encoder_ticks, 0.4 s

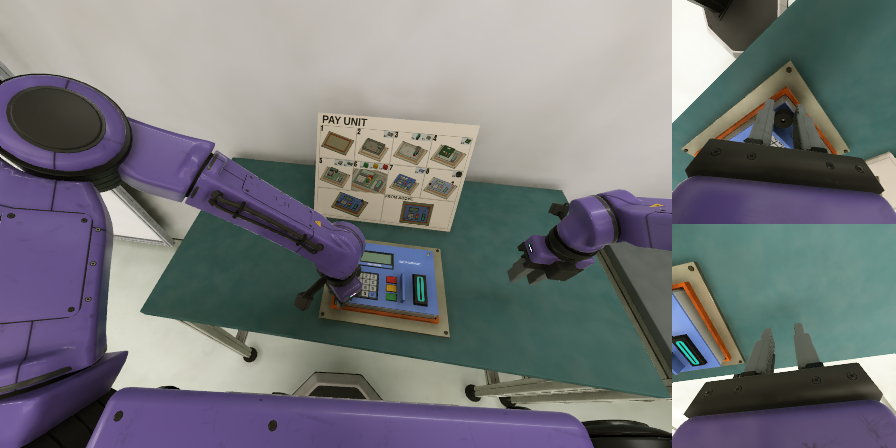R joints 170 39 -17 124 116 51 5, 380 -400 116, 0 0 -100, -10 -100 0, 30. L joints 123 10 53 121 -56 -58 55, 335 9 65, 0 0 -100, 80 60 0, 29. Torso joints 786. Base. Camera 124 4 633, 59 3 -81, 5 -100 0
3979,2488,1851,3461,3369,2628,2109,30,3442,2158,2650,3420,1408,1387,2677,29,786,0,0,2048

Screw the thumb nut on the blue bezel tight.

3977,2488,1851,3461,3369,2626,2111,30,3481,2123,2624,3421,1434,1439,2866,0,787,0,0,2048
